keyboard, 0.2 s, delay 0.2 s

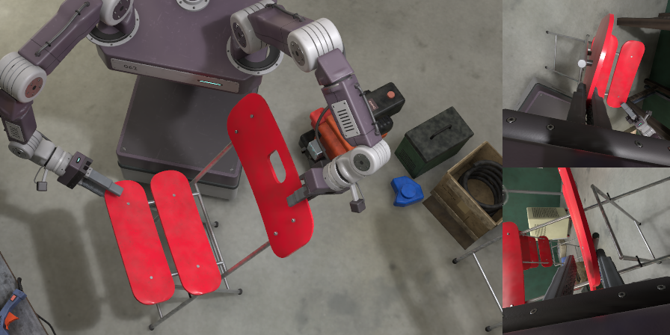R -251 1774 638, 84 40 -36, -45 89 -6, 34. L 197 1542 547, -49 87 -7, -84 -50 -24, 5. Camera 2289, 6 92 38, 100 -6 0

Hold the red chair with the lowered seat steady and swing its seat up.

R> d27 r34 w11 k3 q4 j5 x1 L> x4
